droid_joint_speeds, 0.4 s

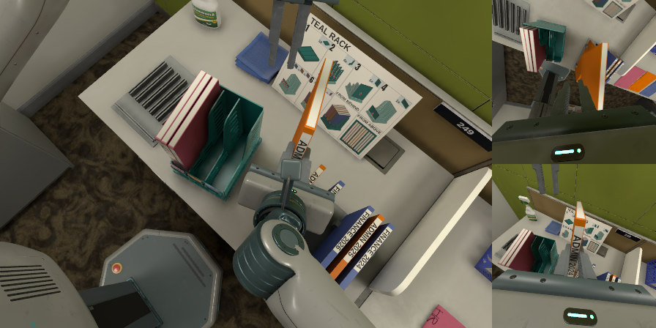R joints 109 41 -99 133 -124 63 76, 598 -60 565, 63 38 -67, 50 -86 -2, 18. L joints 106 17 -88 59 -60 105 -92, 673 77 626, -26 -22 -94, 64 -76 0, 22. Torso joints 905. Camera 413 -141 1139, 17 21 -96, 77 -63 0

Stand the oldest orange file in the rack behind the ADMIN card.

[-0.17, -0.12, 0.03, 0.06, -0.40, -0.09, 0.03, 1.00, 0.00, 0.00, 0.00, 0.00, 0.00, 0.00, 0.00, 0.83, -0.002]
